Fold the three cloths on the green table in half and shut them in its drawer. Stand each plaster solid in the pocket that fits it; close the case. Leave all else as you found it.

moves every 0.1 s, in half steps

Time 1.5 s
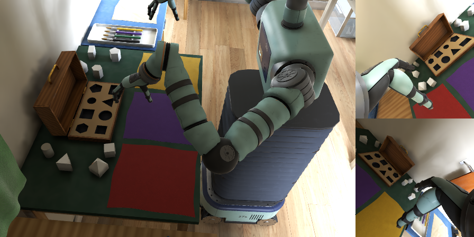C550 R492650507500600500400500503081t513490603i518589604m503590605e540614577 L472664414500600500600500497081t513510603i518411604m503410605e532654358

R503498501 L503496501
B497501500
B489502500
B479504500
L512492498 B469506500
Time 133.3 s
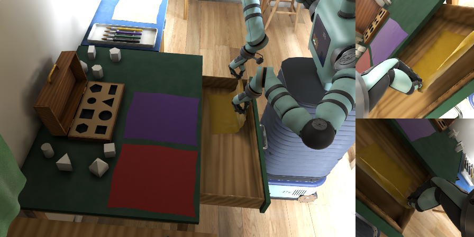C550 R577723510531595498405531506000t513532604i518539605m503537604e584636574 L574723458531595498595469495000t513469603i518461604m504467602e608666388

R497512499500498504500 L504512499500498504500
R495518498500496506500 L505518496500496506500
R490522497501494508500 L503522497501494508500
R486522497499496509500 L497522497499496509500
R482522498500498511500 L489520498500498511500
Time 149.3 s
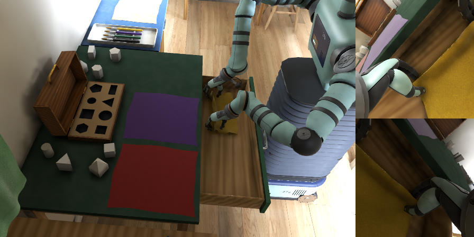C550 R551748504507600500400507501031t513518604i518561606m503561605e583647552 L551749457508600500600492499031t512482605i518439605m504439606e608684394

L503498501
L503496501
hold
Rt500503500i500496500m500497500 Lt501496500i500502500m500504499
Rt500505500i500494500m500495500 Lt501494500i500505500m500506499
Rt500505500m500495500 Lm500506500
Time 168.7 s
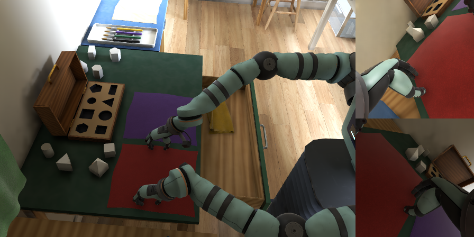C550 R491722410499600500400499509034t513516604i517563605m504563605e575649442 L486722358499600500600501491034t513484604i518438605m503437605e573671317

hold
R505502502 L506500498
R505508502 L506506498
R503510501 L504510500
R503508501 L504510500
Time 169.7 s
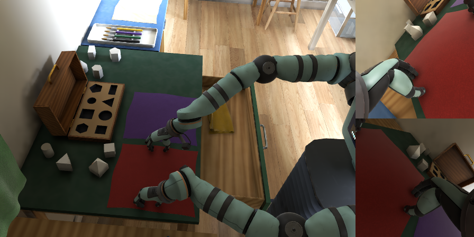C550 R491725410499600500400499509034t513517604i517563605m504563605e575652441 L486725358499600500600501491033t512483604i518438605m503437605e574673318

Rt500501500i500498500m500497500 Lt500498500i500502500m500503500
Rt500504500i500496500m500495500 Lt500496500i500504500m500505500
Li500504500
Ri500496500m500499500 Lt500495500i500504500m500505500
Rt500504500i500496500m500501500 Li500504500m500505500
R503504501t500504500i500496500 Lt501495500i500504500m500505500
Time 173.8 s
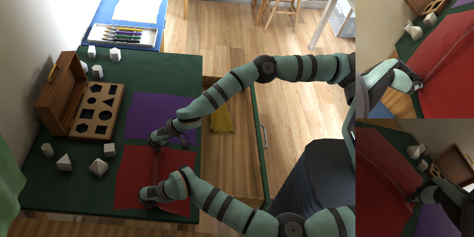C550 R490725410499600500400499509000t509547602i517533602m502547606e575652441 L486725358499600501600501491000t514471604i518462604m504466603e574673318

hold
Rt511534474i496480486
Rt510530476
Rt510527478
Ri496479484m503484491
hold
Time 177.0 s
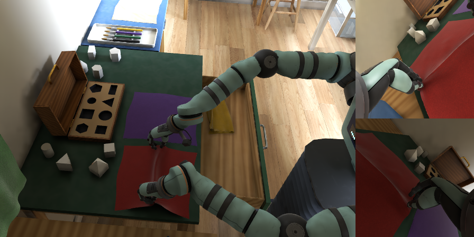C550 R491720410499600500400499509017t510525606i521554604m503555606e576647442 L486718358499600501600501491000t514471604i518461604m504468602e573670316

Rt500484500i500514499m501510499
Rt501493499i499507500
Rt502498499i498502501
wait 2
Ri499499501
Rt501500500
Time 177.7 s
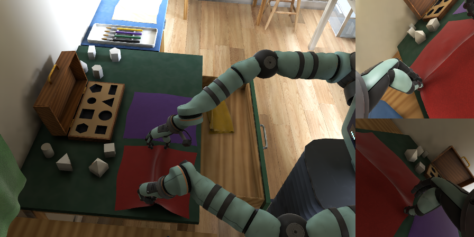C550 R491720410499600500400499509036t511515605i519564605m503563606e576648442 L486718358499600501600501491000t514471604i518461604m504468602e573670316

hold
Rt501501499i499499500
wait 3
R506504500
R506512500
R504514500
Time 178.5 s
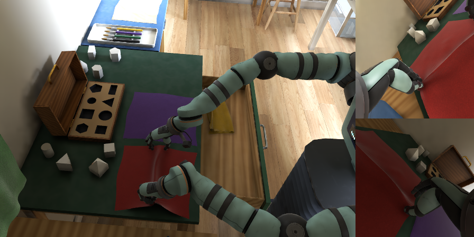C550 R491722410499600500400499509034t512516604i518563605m503563606e575649442 L486718358499600501600501491000t514471604i518461604m504468602e573670316

R504510500
R504504500
hold
hold
hold
R504500500
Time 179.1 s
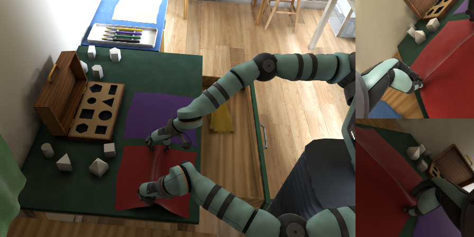C550 R491723410499600500400499509034t512516604i518563605m503563606e575650441 L486718358499600501600501491000t514471604i518461604m504468602e573670316

R504506500
R505508502
R505506502
hold
hold
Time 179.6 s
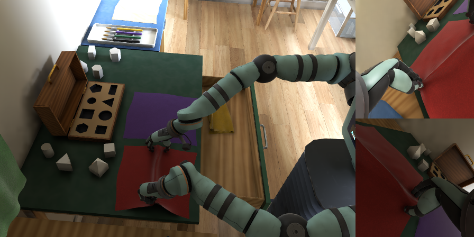C550 R491725410499600500400499509034t512516604i518563605m504563605e575652441 L486718358499600501600501491000t514471604i518461604m504468602e573670316

Rm500499500
Rt501499501
Rt501501500i500498500m500497500 L503496501
Rt500504500i500495500m500495500
hold
Rt500504500i500495500m500495500
Rt500505500i500495500m500500499
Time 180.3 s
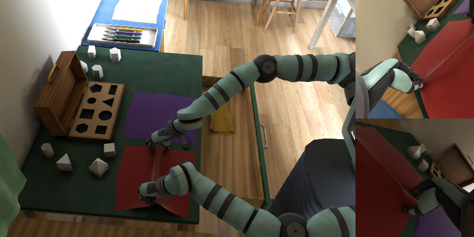C550 R491725410499600500400499509030t512517605i518557605m504561606e575652441 L486718358499600501600501491000t514471604i518461604m504468602e573670316

Ri500495500m500501500
Rt500506500i500495500m500501500
Ri500495500
Rt500504500i500495500
Rt500501500i500495500
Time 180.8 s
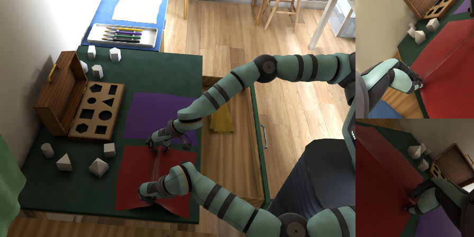C550 R491725410499600500400499509025t512518605i518550605m504562605e575652441 L486718358499600501600501491000t514471604i518461604m504468602e573670317

Ri500495500
Ri500495500
Ri500494500
Ri500494500
Ri500493499
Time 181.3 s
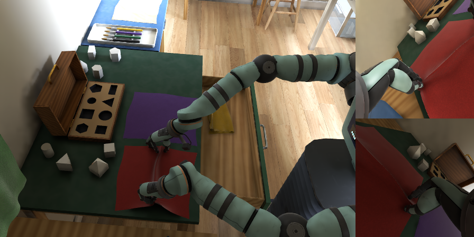C550 R491725410499600500400499509022t512518605i518544606m504562605e575652441 L486718358499600501600501491000t514471604i518461604m504468602e573670316

Rt500505499i500497499m500499500
Rt502521494i498489495m500493498
Rt504536485i497480489m500488496
Rt506545476i497474483m500485494
Rt506538478m500489496
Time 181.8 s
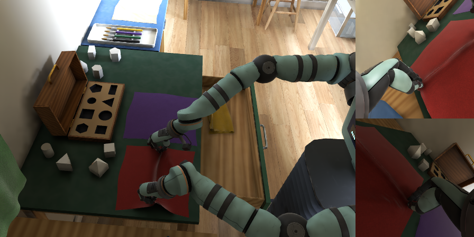C550 R491725410499600500400499509000t509534601i517537604m504549601e575652441 L486718358499600501600501491000t514470604i518461604m504468602e573670316

Ri497475483
Rt510527484i496477483m500494499
Rt510526484m501491498
Rm501490497
Rt510527483m501489496
Rt510527482
hold
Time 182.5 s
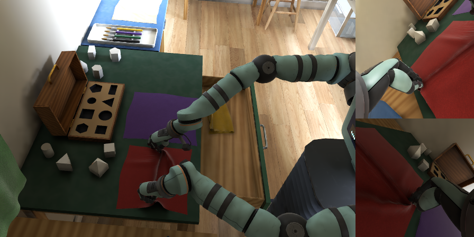C550 R491725410499600500400499509000t508541599i517534602m504550604e575652441 L486718359499600501600501491000t514470604i518461604m504468602e573670316

hold
Rm500488495
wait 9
R505490502
R505480502
R505474502t510527481
R505472502
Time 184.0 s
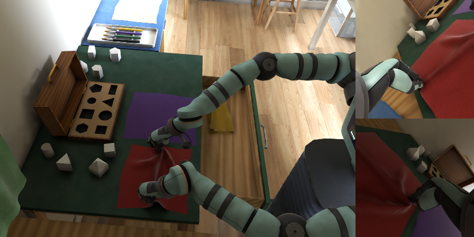C550 R491722409499600500400499509000t507541599i517533602m504550604e575649442 L486718359499600501600501491000t514470604i518461604m504468602e573670316

R506474504
R506478504
R503484503
Ri496479484
hold
hold
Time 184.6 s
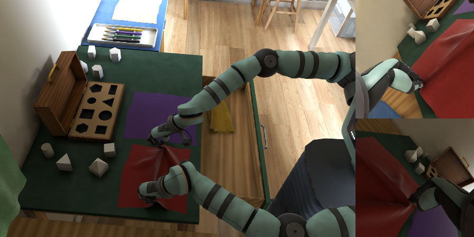C550 R491719409499600500400499509000t507541599i517533602m504550604e576647442 L486718359499600501600501491000t514470604i518461604m504468602e573670316

R504484505 L504486499
R504470505 L504472499
R505456502 L505456496
R507444502499500498500 L506442498499500498500
R508434503 L507434497
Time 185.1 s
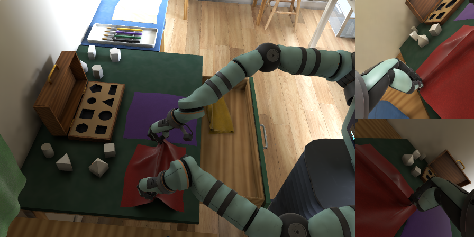C550 R491710409500600500400500509000t507541599i517533602m504550604e576641444 L486710359499600501600501491000t514470604i518461604m504468602e572667315

R508432503 L507432497
R510432503502498499500 L510432498498498501500
R511432502 L515434499
R512436504500498500500 L518436497
R512442504 L519444499499498498500
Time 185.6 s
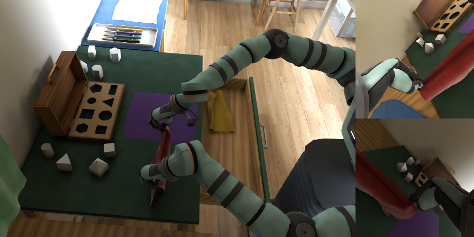C550 R493693410500600500400500508000t507541599i517533602m504550604e579630446 L488693359499600500600501492000t514470604i518461604m504468602e572659312

R511456502500498500500 L515456499
R510468503 L512470498e499482498
L508484499
R503492503
hold
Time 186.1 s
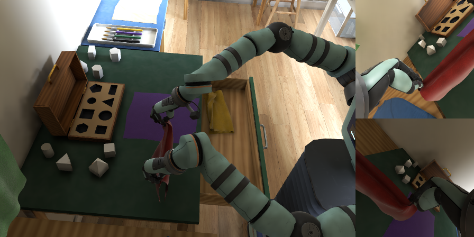C550 R494687410500600500400500507000t507541599i517533602m504550604e580627448 L490686359500600500600500493000t514470604i518461604m504468602e572655311

hold
hold
hold
hold
hold
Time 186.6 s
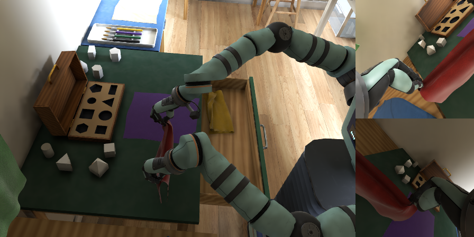C550 R494687410500600500400500507000t507541599i517533602m504550604e580626448 L490686359500600500600500493000t514470604i518461604m504468602e572655311

hold
hold
hold
hold
hold
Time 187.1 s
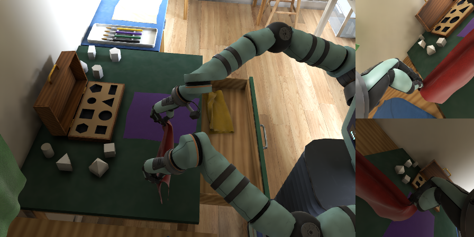C550 R494687410500600500400500507000t507541599i517533602m504550604e580626448 L490686359500600500600500493000t514470604i518461604m504468602e572655311

hold
hold
hold
hold
hold
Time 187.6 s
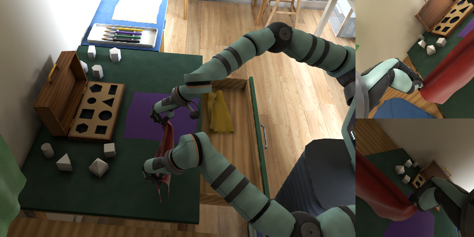C550 R494687410500600500400500507000t507541599i517533602m504550604e580626448 L490686359500600500600500493000t514470604i518461604m504468602e572655311

hold
hold
hold
hold
hold
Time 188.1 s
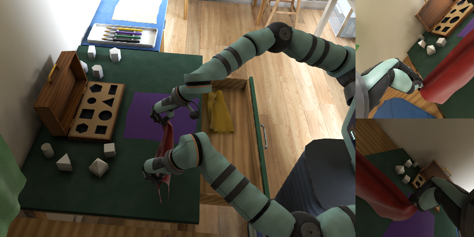C550 R494687410500600500400500507000t507541599i517533602m504550604e580626448 L490686359500600500600500493000t514470604i518461604m504468602e572655311

hold
B499499500
Li495528481 B492492500
B481482500
B470473500
B464467499
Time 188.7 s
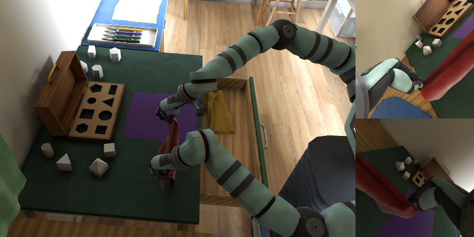C550 R501687415501600500400501508000t507541599i517533602m504550604e588626455 L497687364501600500600499493000t514470604i518461604m504468602e580655318

L513488506 B462464499
B463466500
B469472500
B480481499
B492492500
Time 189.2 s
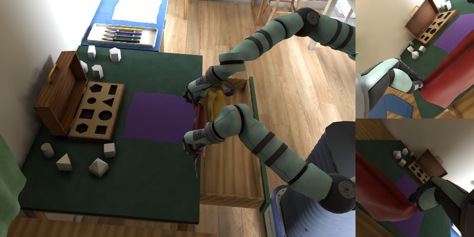C550 R522686434500600499400500508000t507541599i517533602m504550604e606627470 L518685383500600499600500492000t514470604i518461604m504468602e598655334

hold
hold
R504494499
hold
hold
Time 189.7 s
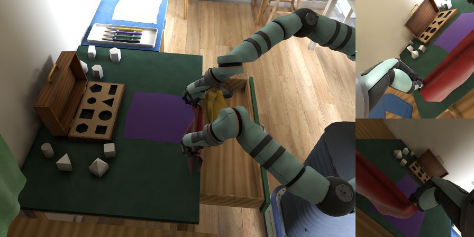C550 R520687432500600500400500508000t507541599i517533602m504550604e607626470 L516687381500600500600500493000t514470604i518461604m504468602e598655334

hold
hold
hold
hold
R504496500 L504496500
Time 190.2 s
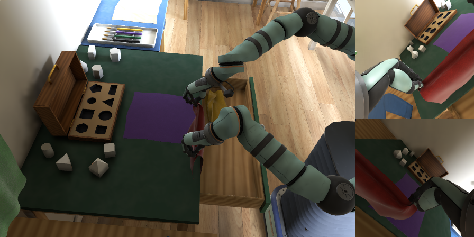C550 R521687432500600500400500508000t507541599i517533602m504550604e607626470 L517687382500600500600500493000t514470604i518461604m504468602e598655334

hold
hold
hold
hold
hold
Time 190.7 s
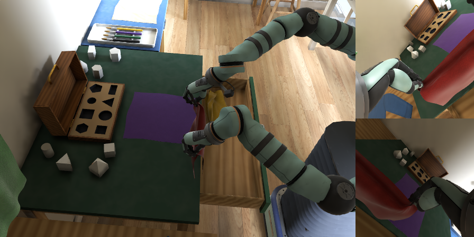C550 R521687432500600500400500508000t507541599i517533602m504550604e607626470 L517686382500600500600500493000t514470604i518461604m504468602e598655334

L504496499
hold
hold
hold
hold
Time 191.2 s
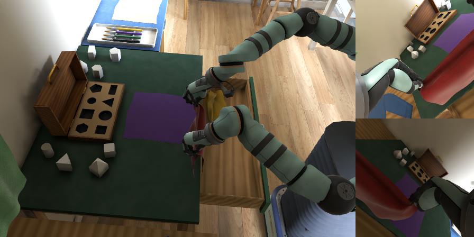C550 R521687432500600500400500508000t507541599i517533602m504550604e607626470 L517686382500600500600500493000t514470604i518461604m504468602e598655334

hold
hold
hold
hold
hold
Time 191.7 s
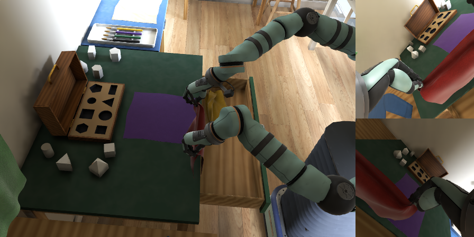C550 R521687432500600500400500508000t507541599i517533602m504550604e607626470 L517686382500600500600500493000t514470604i518461604m504468602e598655334

hold
hold
hold
hold
hold
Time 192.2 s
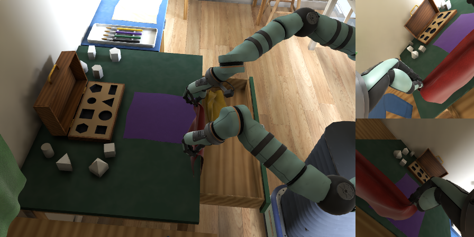C550 R521687432500600500400500508000t507541599i517533602m504550604e607626470 L517686382500600500600500493000t514470604i518461604m504468602e598655334

hold
hold
hold
hold
hold
hold
